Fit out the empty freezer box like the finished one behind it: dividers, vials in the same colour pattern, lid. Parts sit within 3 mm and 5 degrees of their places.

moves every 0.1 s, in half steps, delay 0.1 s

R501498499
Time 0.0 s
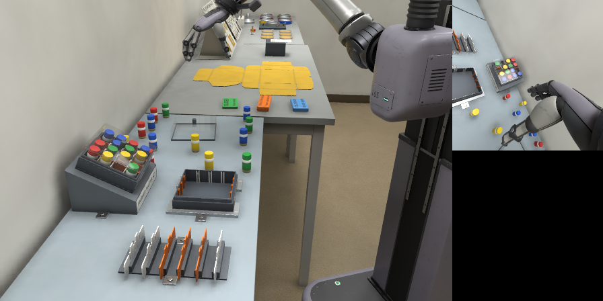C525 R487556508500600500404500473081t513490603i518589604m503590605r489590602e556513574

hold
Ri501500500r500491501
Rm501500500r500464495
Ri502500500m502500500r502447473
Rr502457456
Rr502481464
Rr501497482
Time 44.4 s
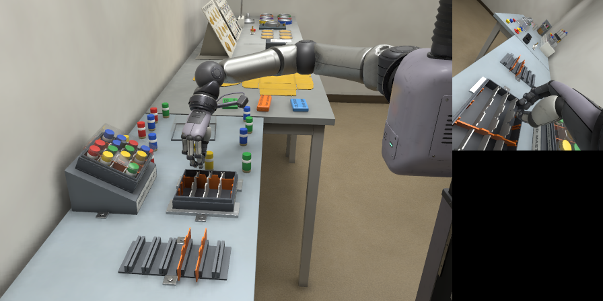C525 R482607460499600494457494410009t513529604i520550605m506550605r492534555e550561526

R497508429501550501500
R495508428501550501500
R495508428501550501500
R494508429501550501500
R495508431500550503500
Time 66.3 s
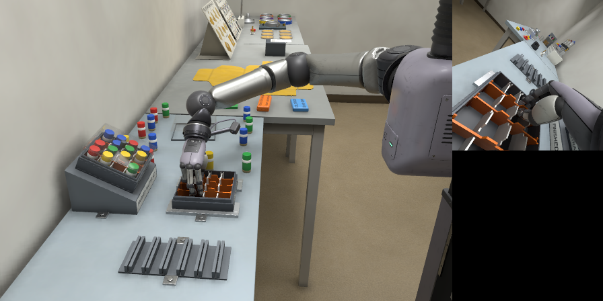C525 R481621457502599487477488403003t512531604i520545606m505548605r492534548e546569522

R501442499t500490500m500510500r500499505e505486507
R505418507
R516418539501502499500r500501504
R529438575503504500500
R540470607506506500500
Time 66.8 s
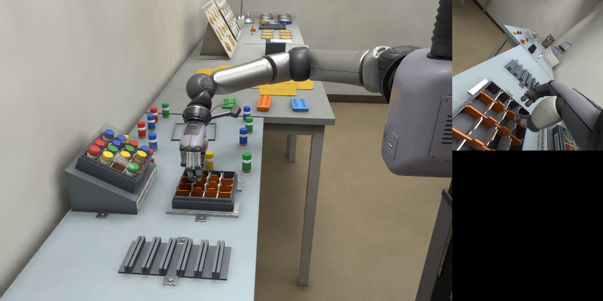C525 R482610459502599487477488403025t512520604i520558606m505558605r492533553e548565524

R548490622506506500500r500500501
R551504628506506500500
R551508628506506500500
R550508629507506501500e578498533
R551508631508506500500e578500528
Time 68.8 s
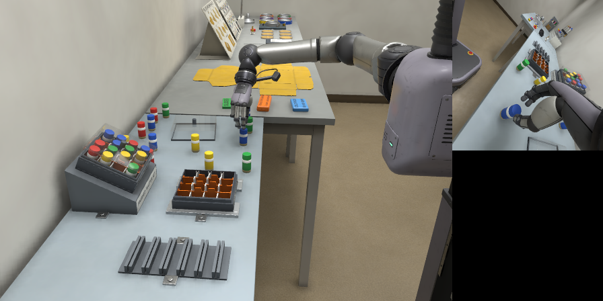C525 R511613538500600500464500407026t512520604i520559606m505558605r492534555e586560540

R501518499
R501526499
R501526499
R500518497
hold
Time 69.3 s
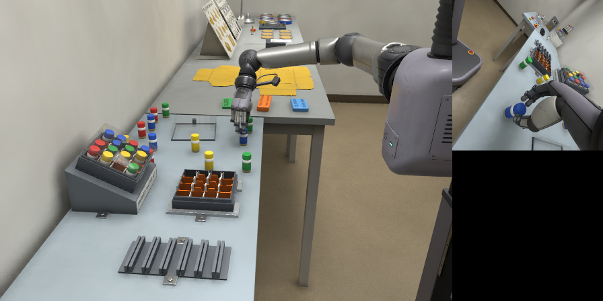C525 R511618538500600500464500407026t512520604i520559606m505558605r492534555e586560540

hold
R501498499
hold
Rt500503501i500494500m500496500
Rt500504501i500493500m500495500
Rt500505500i500493500m500495500
Rt500507500i500493500m500495500
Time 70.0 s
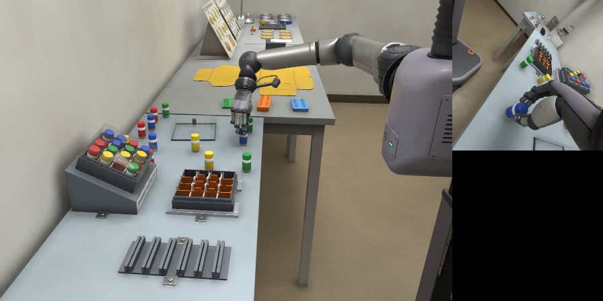C525 R511618538500600500464500407019t512522605i521553606m505554606r492534555e586561540

Rt501504499i499497499m500499499
Rt501509497i499495498m500497498r500500499
Rt502515495i498493497m500495497r500500497
Rt502517495i498492497m500494498
R500496497i498491497m500494498
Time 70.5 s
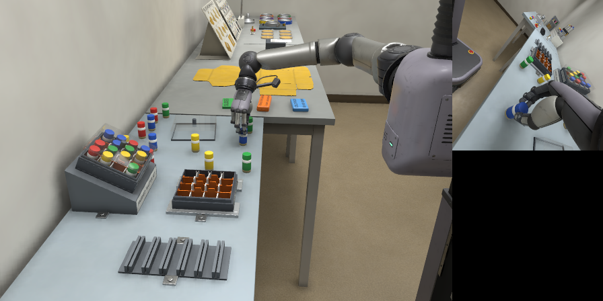C525 R511618538500600500464500407016t512524604i520552606m505553605r492534553e586561540

R500480497t502515496r500500498
R498460496r500500498
R497428486501504501500
R494410468500508500500r500500498
R487418431500516500500
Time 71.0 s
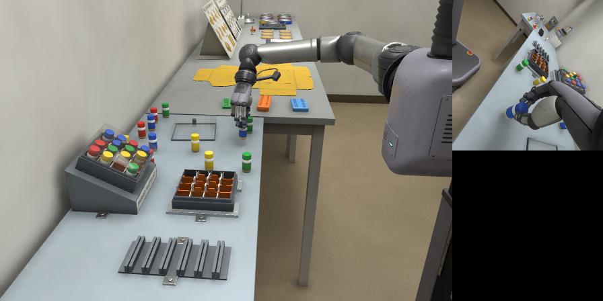C525 R511611537500600500463500407016t512524605i520552606m505553605r492534551e587560540

R481444399500522500500
R476472372500528500500r500501498
R474490362500532500500
R474498357500534500500
R474500357500534500500
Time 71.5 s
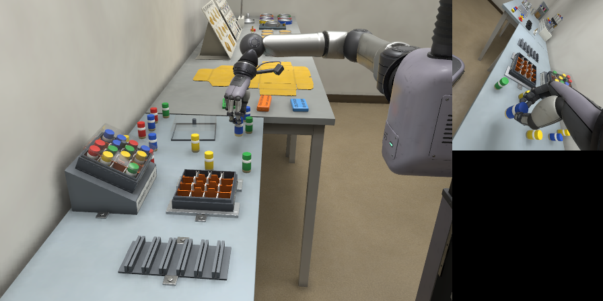C525 R506602515500600501447501415016t512524605i520552606m505553605r492535548e590558541

R474500357499534501500r500501499e463506496
R474500357499534501500
R474502360497534500500
R474502368499532501500
R481514402499524501500
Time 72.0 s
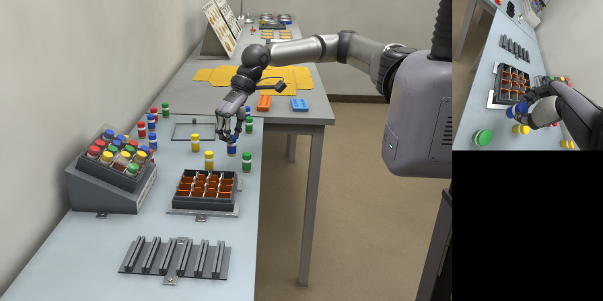C525 R500602482500600501426500433016t512524605i520552606m505553605r492536547e578558539

R490526442
R496526478
R500520494499502499500
hold
hold
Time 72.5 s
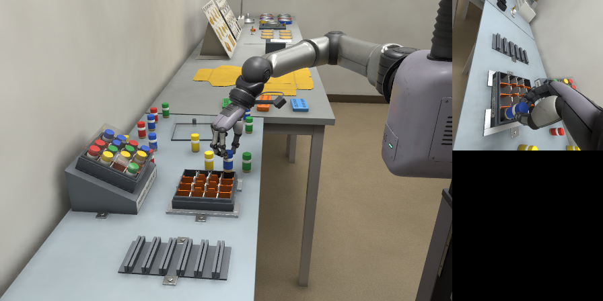C525 R499607475500600500422500437016t512524605i520552606m505553605r492536547e573559538

hold
hold
R499512499499500499500
R497526497496500499500
R497544497494500497500
R499552499
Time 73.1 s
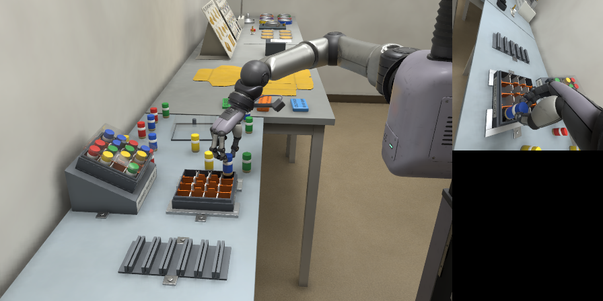C525 R498609475501600499422500437016t512524605i520552606m505553605r492536547e572559538

R501548499
R501536499
hold
R501508499t501515495i499491497
hold
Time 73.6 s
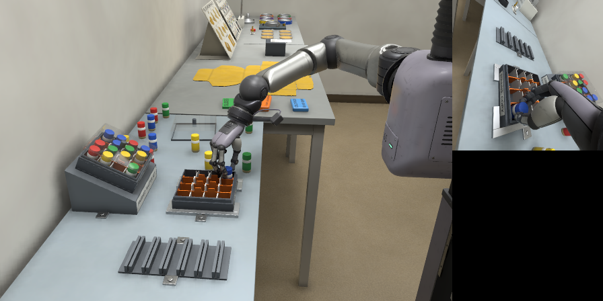C525 R498618475501600497422499437016t512524605i520552606m505553605r492536547e572561537

hold
Rt501511497i499494498m500495498
Rt500504499i499498499m500498499
Rt500499500i500501500m500501500
Rt500498500i500502500m500502500
Rt500497500i500503500m500503500
Rt500496500i500504500m500504500
Rt500497500i500504500
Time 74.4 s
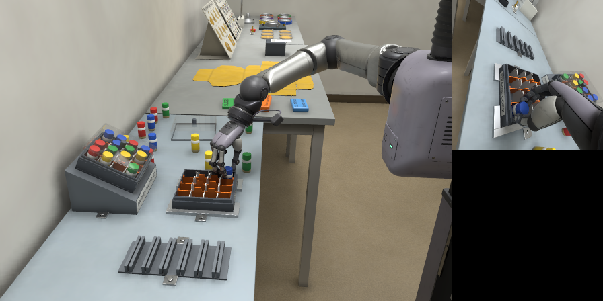C525 R498618475501600497422499437024t512520604i521556606m505557605r492536547e572561537

R500498497t501499500r500499504
R500496497i499502500
R500482497t501501500i499501500r500500505
R500466503r500499505
R505448524501498501500
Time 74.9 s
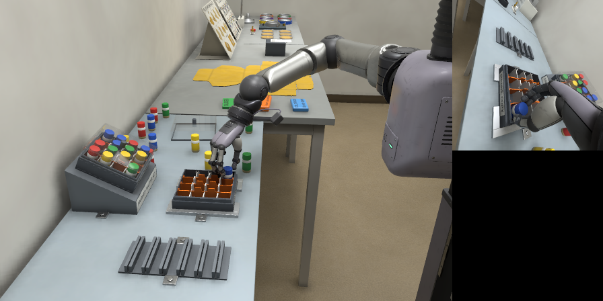C525 R498617475501600497422499437027t513520604i520559606m505559605r492535552e572561537

R512444555503494500500r500499503
R520456588501492501500
R525478609500490500500
R528496623500490500500
R528502626501488499500
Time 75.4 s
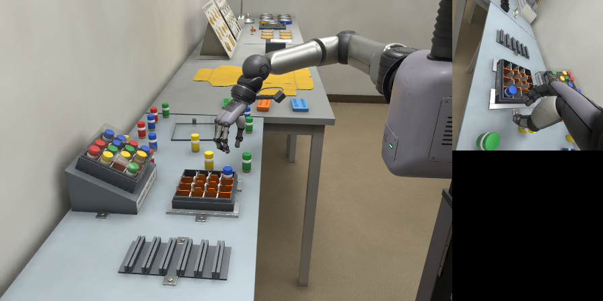C525 R502608493501600498425499433026t513520604i520559606m505559605r492534555e585559540

R527504628503488500500
R527502628501488501500
R527502628501488501500
R529502629501488501500
R527502628503488500500
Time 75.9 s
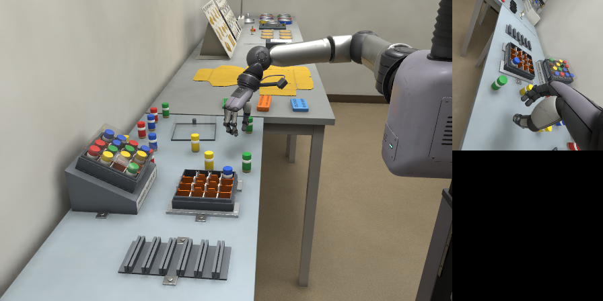C525 R507609518501600498431499428026t513520604i520559606m505559605r492534555e594559541

R527504628503488500500
R527502628503488500500
R528502626503488500500
R527502625503488500500
R527504616503490500500
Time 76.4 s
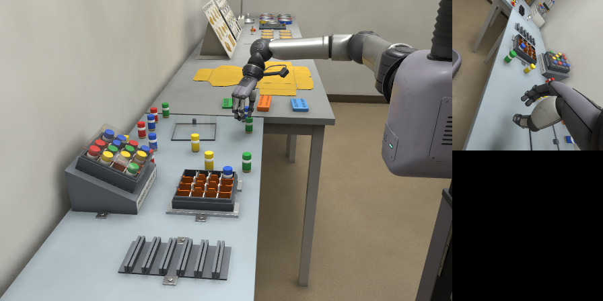C525 R513610546501600500437500422026t513520604i520559606m505559605r492534555e595559541

R520510588503492500500
R513514557
R505516527
R502512510
hold
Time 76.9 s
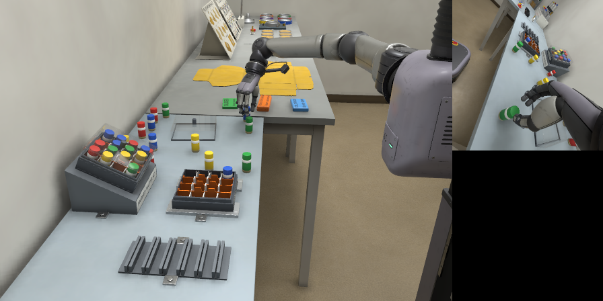C525 R516613561501600500441501419026t513520604i520559606m505559605r492534555e588559541

hold
hold
R501508499
R501518499499500501500
R501528499
R501528499
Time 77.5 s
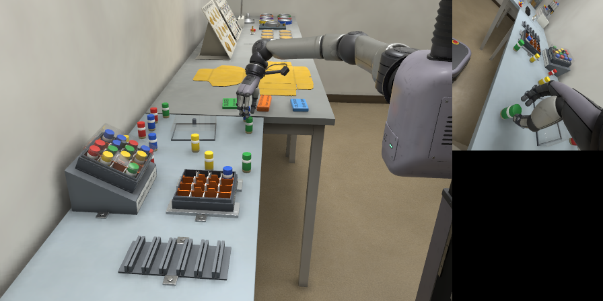C525 R517614561501600501441501419026t513520604i520559606m505559605r492534555e588559541

R501520499
hold
hold
hold
Rt500504500i500495500m500496500
Rt500505500i500494500
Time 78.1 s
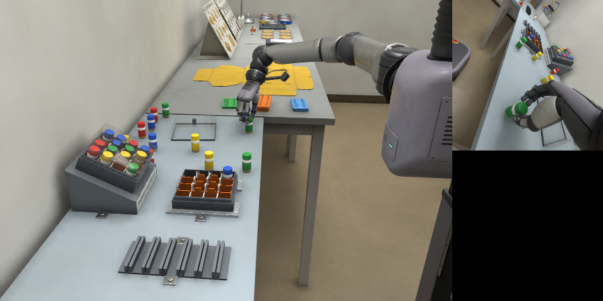C525 R517618561500600500441500419026t513520604i520559606m505559605r492534555e587560541

Ri500494500m500495500
Rt500504500i500494500m500495500
Rt500499500i500499499m500495500
Rt500505498i499496498m500499499
Rt501512497i499495498m500498498r500500498
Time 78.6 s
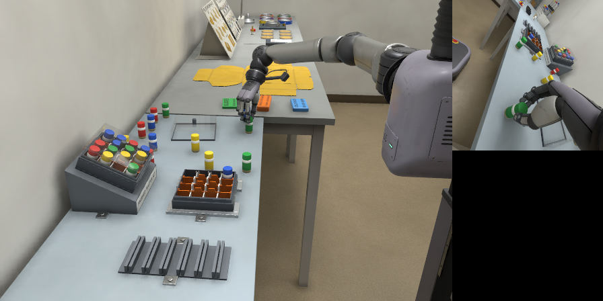C525 R517618561500600500441500419019t513522605i520553606m505553606r492534555e587560541

Rt501515496i499494499m500497498
R501496499r500500497
R500480497i499492498m500495498
R501460496r500500498
R498430485m499494498r500500498
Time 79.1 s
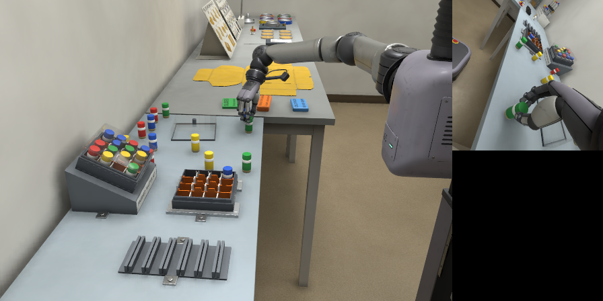C525 R517617561500600500441500419017t512524604i520553606m506554605r492534552e588560541

R496410469499502501500r500500498
R487418434500504500500t502513496r500500498
R481442402500506500500r500500498
R476470375500508500500t502514496r500500498
R475486364500510500500
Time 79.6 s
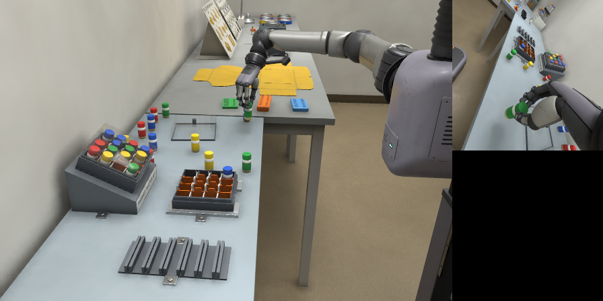C525 R515603552500600500440500420016t512524604i520553606m505554605r492534550e593558541

R475496361499510501500
R475498358499510501500i498492497r500501499
R475500358499510501500
R475500358500508500500
R474500360499508499500
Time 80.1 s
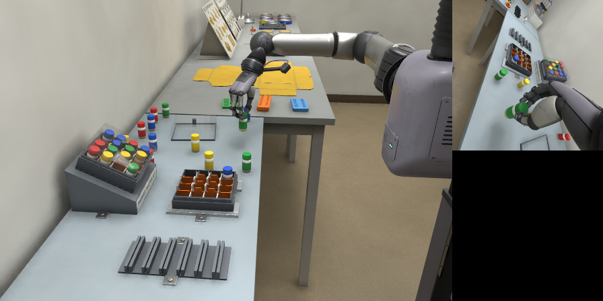C525 R509602520499600500433500425016t512524604i520553605m505553605r492535548e596559541

R474500360499510499500r499501499
R474500360499510501500
R475500358499510501500
R474498360499510501500e420492492
R474498360500510500500e409490484
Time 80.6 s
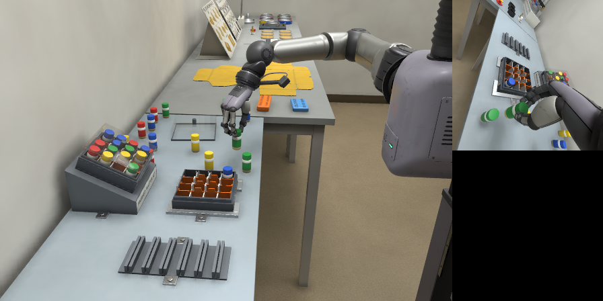C525 R504602494500600500429500430016t512524604i520553605m505553605r491536547e587557541

R474500360500510500500e401490478
R474500360500510500500e392486467
R475500361500510500500e389490458
R477500371499508501500e393486448
R484514404499506501500e422496458
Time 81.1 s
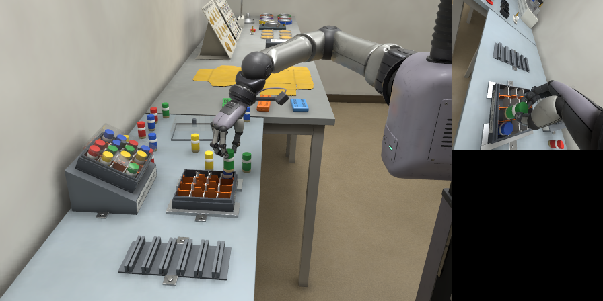C525 R498602464500600501424500435016t512524604i520553605m505553605r491536547e565555535

R490526445
R498528479
R500518494
R500508497
hold
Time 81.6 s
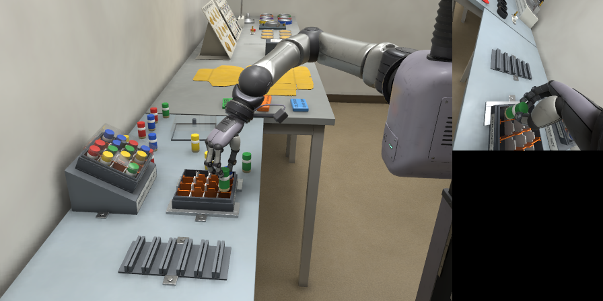C525 R496606452499600500423500437016t512524604i520553605m505553605r491536547e554555529

hold
hold
R500510500496502499500
R500524500493502499500
R500544500494500497500
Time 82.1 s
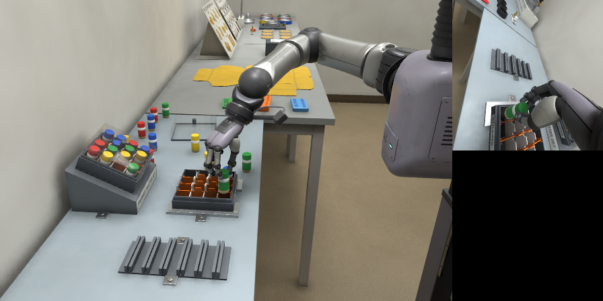C525 R496607451500600499422499437016t512524604i520553605m505553605r491536547e554555529

R500554500496500499500
R501550499
R501538499
R503520497
R501510499
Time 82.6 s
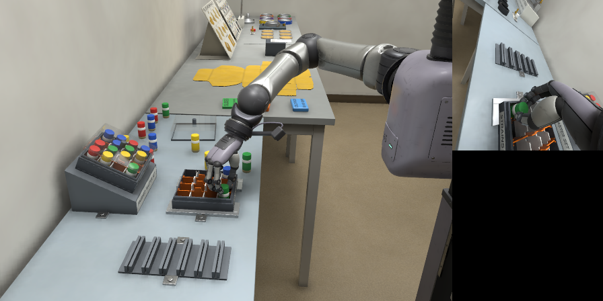C525 R496617452500600496422498437016t512524604i520553605m505553605r491536547e554559529

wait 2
Rt501510497i499494498m500496498
Rt500503499i500498499m500498499
Rt500499500i500501500m500501500
Rt500498500i500502500m500502500
Rt500497500i500503500m500504500
Ri500503500
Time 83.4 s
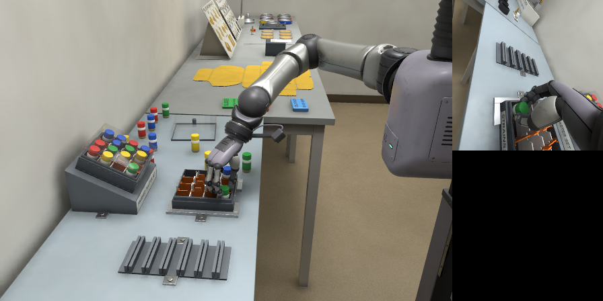C525 R496618452500600496422498437021t512522604i520555605m505556605r491536547e554559529

Ri500503500
Rr500499504
R501494499
R500482497m501501500r501499504
R499466501r501499505
R488450522501504499500e515488511
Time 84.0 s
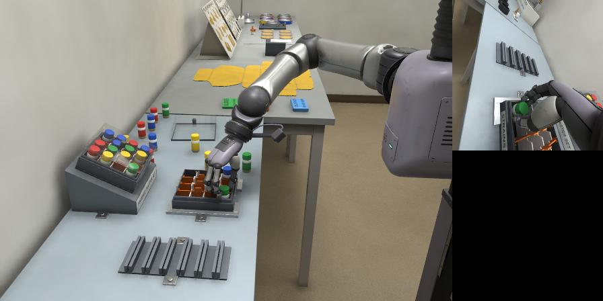C525 R496617452500600496422498437025t512520604i520558605m505558605r491535551e554559529

R478444548501510499500r500500503
R463458580501518499500r500500502
R454480598503522500500
R447496611503526500500
R444504614503526500500
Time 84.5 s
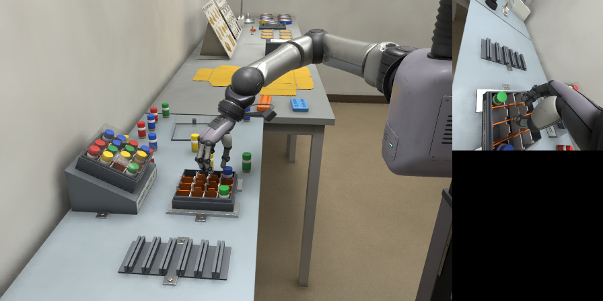C525 R489608465501600497416499445026t512520604i520558605m506559605r492534555e561556533

R440504613503528500500
R433504609503526500500
R422504600503528500500e483510492
R409504588503526500500
R396506570503526500500
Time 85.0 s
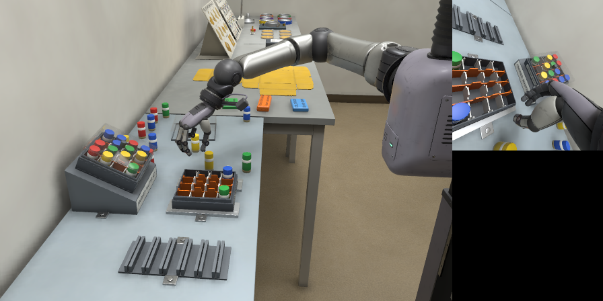C525 R477609487501600498408500461026t512520604i520558605m506559605r492534556e562556534

R387504556504526501500
R383504545504526501500
R387504538503524503500
R412510525501518501500
R444514514501512501500
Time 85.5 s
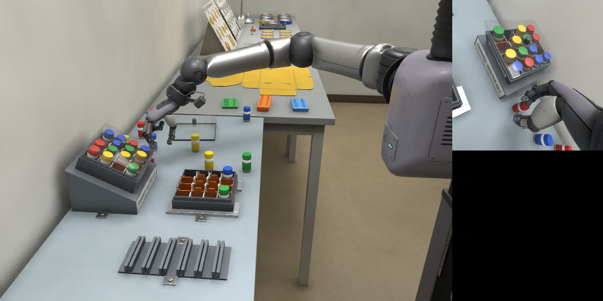C525 R451611501501600500402501481026t512520604i520558605m506559605r492534556e544558521

R475516504
R492510500
hold
R501500499
hold
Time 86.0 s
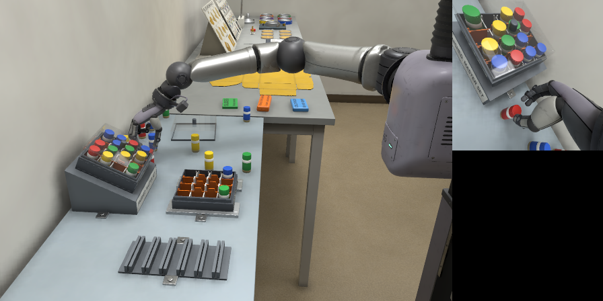C525 R446614502501600500401501485026t512520604i520558605m506559605r492534556e541559518

hold
R503508497
R503516497
R504526498501500501500e501518501
R503524500
R503518500
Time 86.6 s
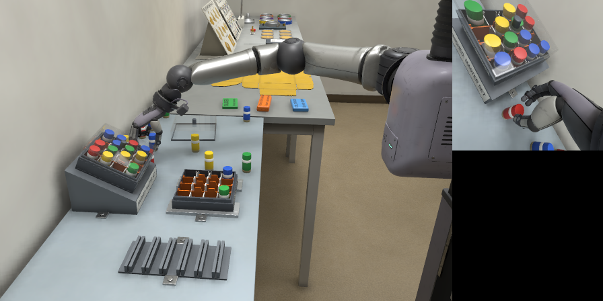C525 R446617502501600500401501485026t512520604i520558605m506559605r492534556e541561518

hold
hold
hold
Rt501503500i500496500m500497500
Rt501504500i500495500m500496500
Rt500504500i500495500m500496500
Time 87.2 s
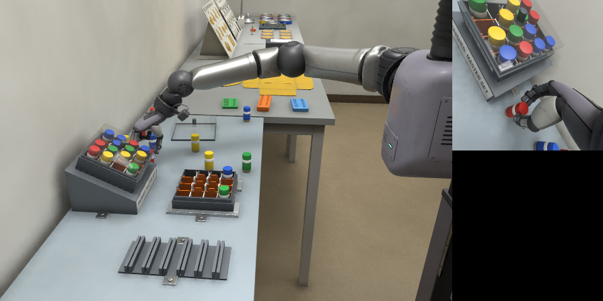C525 R446619502500600501401500485025t512521604i520558605m506558605r492534556e541562518

Rt500504500i500495500m500496500
Rt500499500i500500499m500496500
Rt500502499i500498499m499500500
Rt501508498i499496499m499498499r500500499
Rt502514496i499493498m500497498r500500497
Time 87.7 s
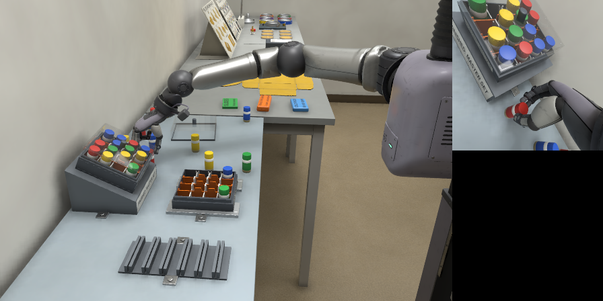C525 R446619502500600501401500485019t512522604i520554605m505554605r492534556e541562518

R501494499t501510498i499494499
R501482499
R504464496499498501500t501509498m500496499r500500498
R523444483499492501500t501510498i499494498r500500498
R548434471500484500500r500500498
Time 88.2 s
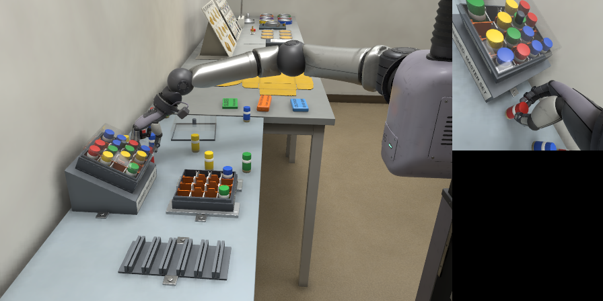C525 R446616502500600501401500485017t512524604i520553606m506554605r492534552e542561518

R579442452500474500500r500500498
R598460440500468500500t501511497i499493498r500500498e563484552
R612476431500464500500t501513496m499495498r500500498e567496551
R616482430499462499500i499492498r500501498
R617482428499460499500t502513496
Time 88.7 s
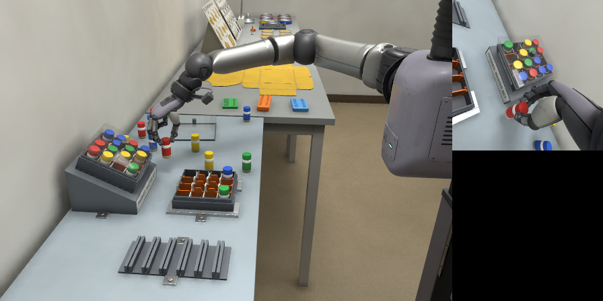C525 R461606493499600500405499467017t512524604i520553605m505554605r492534549e553556528

R616482430499460499500
R613484430499462499500
R605488436499464499500r499501499
R576504453499474499500
R543520471500484500500
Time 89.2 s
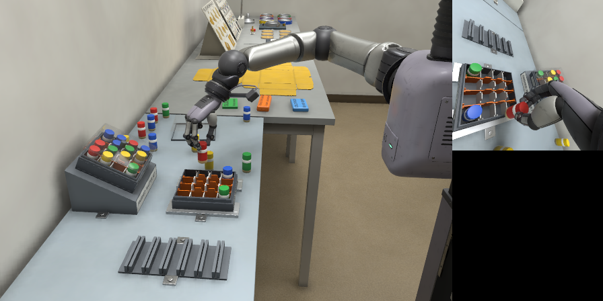C525 R485603479499600500418499443016t512525604i520553606m505554605r492535548e565555535

R516524488
R505518494
hold
R500502497
hold
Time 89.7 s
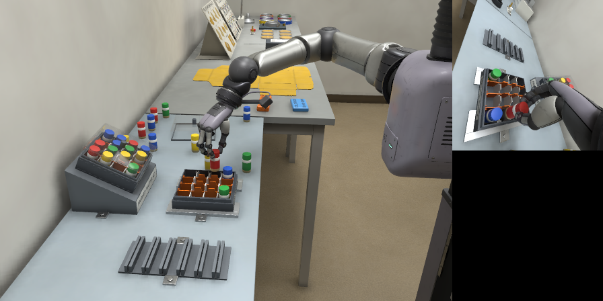C525 R491606476499600500422499437016t512525604i520553606m505554605r491536547e567556536

hold
hold
R501512499497500497500
R500526500494500497500
R500544500494500497500e500520503
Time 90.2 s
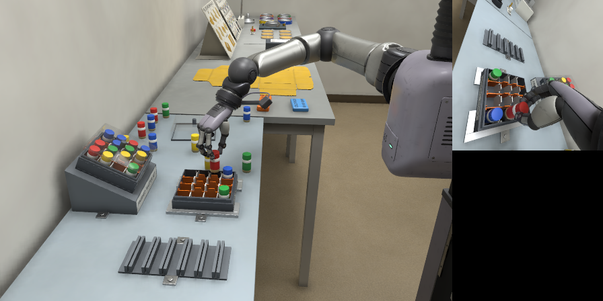C525 R491608476500600499422499437016t512525604i520553606m505554605r491536547e567556536

R500552500e501522499
R501548499
R501536499
R501522499
Rt501512497i498491497m501494498
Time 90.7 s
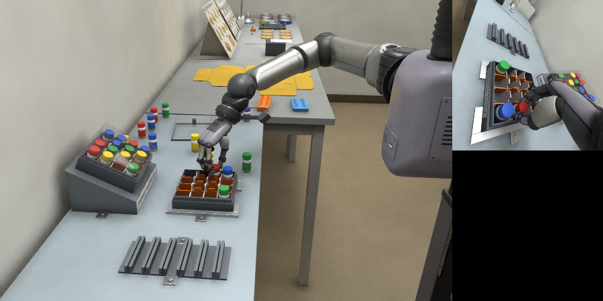C525 R491617476501600497422498437016t512525604i520553606m505554605r491536547e567559536

hold
hold
Rt501507498i499496499m500498499
Rt500501500i501500500m499500500
Rt500499500i500502500m499502500
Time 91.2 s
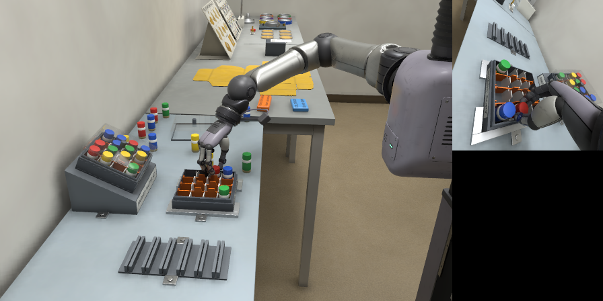C525 R491618476500600497422498437018t512523604i520553605m505554605r491536547e566560536

Rt500498500i500503500m499503500
Rt500497500i500504500m500504500
hold
Rt501499500m500501500
Ri500503501
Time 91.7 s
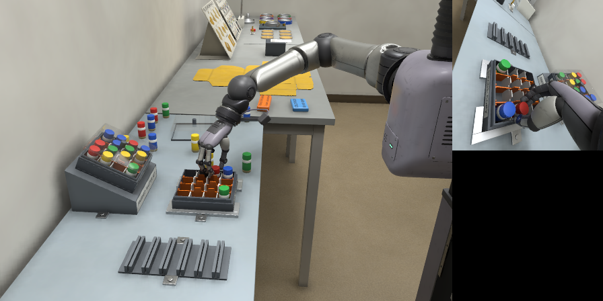C525 R491618476500600497422498437024t512520605i520556605m505558605r491536547e566560536

R500492497
R500476497
R502450507500502500500i500502500r500499503
R507426528500504500500i500501499m500501500r500499504
R514428559500508500500i500500499r501499504
